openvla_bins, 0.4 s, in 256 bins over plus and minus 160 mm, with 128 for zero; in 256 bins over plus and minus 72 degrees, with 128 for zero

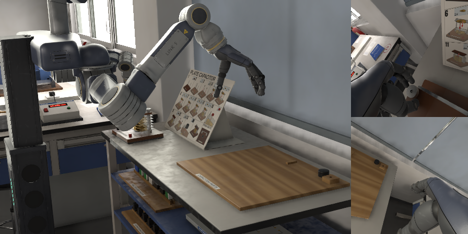R 169 -68 1456, 5 97 24, 99 -8 13, 96, tips 15 -12 123, 21 106 124, 4 106 125, -13 107 122, -28 104 102. L -170 -61 2428, 5 97 24, -16 24 -96, 32, tips 14 -23 124, 24 -70 125, 6 -70 125, -10 -40 66, -22 -40 59. Base. Camera 651, -5 -97 -24

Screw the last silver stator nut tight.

128 128 128 128 128 128 255 128 128 128 128 128 128 128 128 128 128 128 128 128 128 128 128 128 128 125 54 109 85 128 128 128 128 128 128 128 128 128 128 128 128 129 129 129 128 128 128
